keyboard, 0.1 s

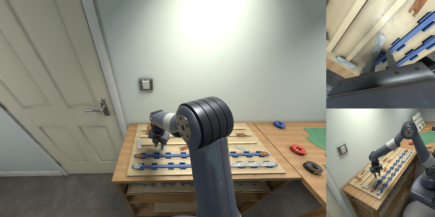R -23 604 438, 1 100 -1, 90 -1 -44, 31. Base. Camera 674, 0 59 81, 100 0 0

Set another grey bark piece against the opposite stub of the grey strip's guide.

> a25 w9 q7
